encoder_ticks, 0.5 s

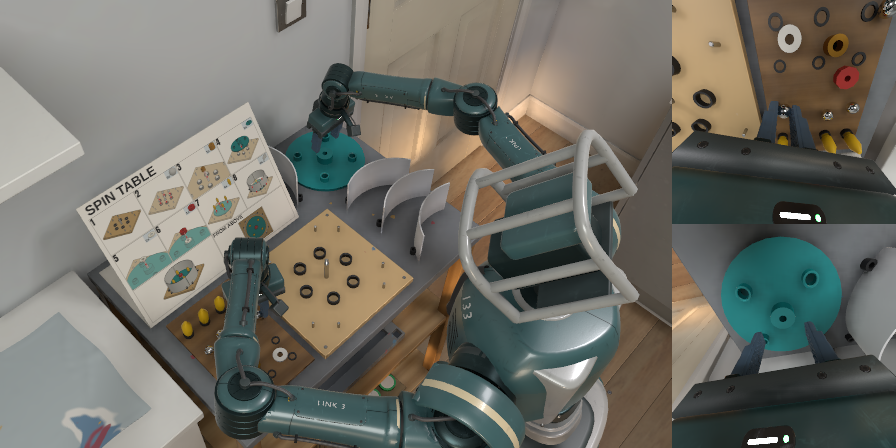R joints 95 34 -106 49 -82 74 -155, 648 -337 77, 17 -3 -98, 17 99 0, 56. L joints 95 30 -102 88 95 -80 27, 504 131 59, 0 0 -100, 50 86 0, 18. Torso joints 343. Base. Camera 12 646 1282, 31 -52 -80, -84 -54 2
3126,2430,845,2604,1110,2887,282,56,3126,2392,883,3051,3125,1136,2353,18,343,0,0,2048

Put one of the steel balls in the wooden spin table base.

3127,2429,845,2604,1109,2887,282,56,3128,2236,885,3050,3132,1145,2507,0,343,0,0,2048
